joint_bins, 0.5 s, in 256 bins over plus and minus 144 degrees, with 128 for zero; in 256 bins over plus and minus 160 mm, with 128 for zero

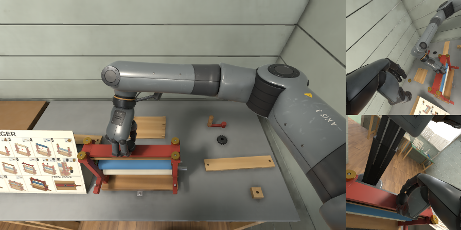R joints 82 18 -74 87 119 -82 -82, 392 139 297, 0 0 -100, -95 31 0, 30, tips 17 25 123, 26 72 124, 6 71 124, -13 41 61. L joints 87 137 -54 129 140 -72 -14, 376 350 609, 1 0 -100, -82 57 -1, 37, tips 17 -20 124, 26 -74 125, 6 -74 125, -13 -40 67. Torso joints 780. Base. Head 0 50. Camera 127 0 770, 64 0 -77, 0 -100 0

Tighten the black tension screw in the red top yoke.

128 138 125 142 123 148 154 40 128 128 128 128 128 128 128 128 128 128 129 126 128 128 128 128 128 128 128 99 128 128 128 128 128 128 128 128 128 128 128 128 127 128 128 128 128 128
